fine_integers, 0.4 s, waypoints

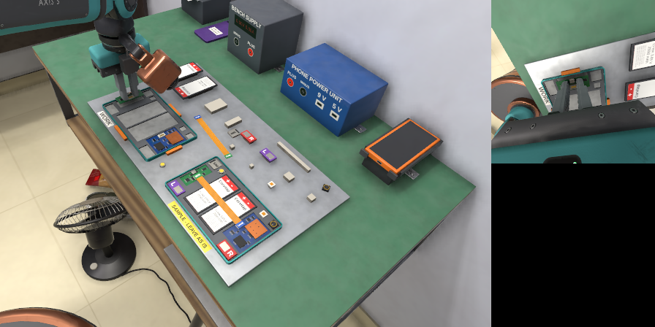R 446 503 36, 0 0 -100, 96 29 0, 15. Camera 409 -185 561, 30 59 -75, 93 -37 8
44585,50318,3561,-18701,-25241,-13,1487

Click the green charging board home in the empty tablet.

44570,50396,2611,-18696,-25244,-13,1285
